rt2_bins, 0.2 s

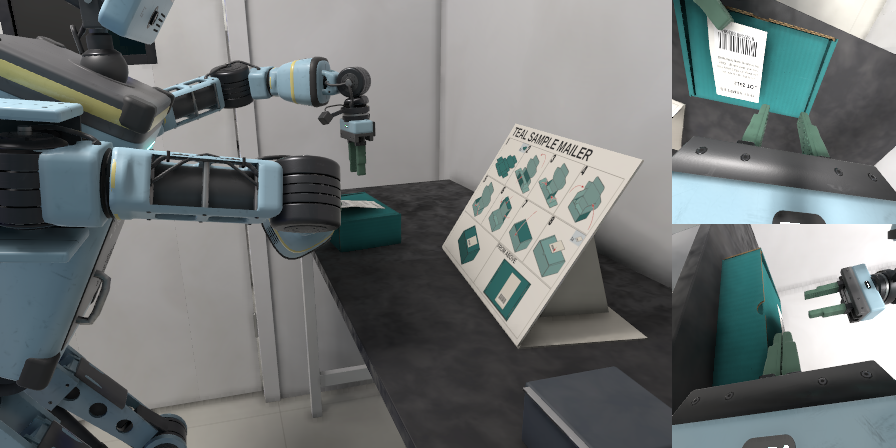R 524 211 918, 62 79 -4, 2 4 100, 0. L 606 326 978, 1 -1 -100, -10 99 -1, 40. Base. Camera 302 -916 1235, 18 94 -30, 98 -21 -5

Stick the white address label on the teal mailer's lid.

0 128 128 128 128 128 128 255 128 126 127 128 128 128 162 128 128 128
